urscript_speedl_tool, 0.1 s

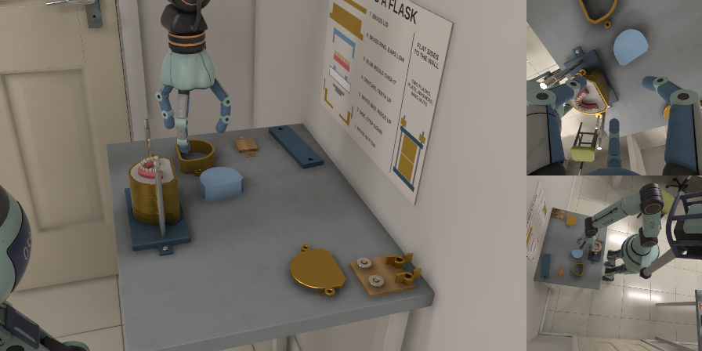R -114 442 861, 0 100 0, 81 0 -59, 90, tips 0 -53 147, 46 27 147, -46 27 147. Base. Camera 605, 1 53 85, 100 -3 0

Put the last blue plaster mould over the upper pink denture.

speedl(in_tool([0.174, 0.029, 0.162, -0.01, -0.04, -1.41]), a=5)
rq_move(93)
set_thumb([0.000, 0.000, 0.000])
set_index([0.000, 0.000, 0.000])
set_middle([0.000, 0.000, 0.000])
set_base([0.000, 0.000, 0.00])
